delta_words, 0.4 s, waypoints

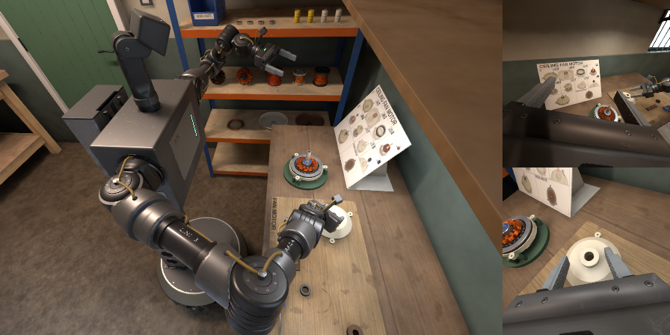R 254 733 459, 57 64 51, 67 0 -74, 66. L 126 421 958, 85 22 -48, -52 13 -85, 110. Base. Camera 1628, -3 73 68, 100 4 0

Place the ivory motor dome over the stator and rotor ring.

R right 15 down 31 away 10 tipaway 0 L right 0 B500500500
